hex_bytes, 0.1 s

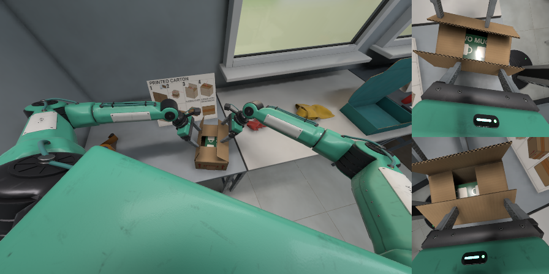R 93 602 435, -53 85 5, 9 0 100, 110. L -43 580 387, 50 87 -4, -9 0 -100, 90. Base. Camera 1565, 0 83 55, 100 0 0

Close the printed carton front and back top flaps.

7FF80080A8008008000008417FE8A18008008002ED800800800
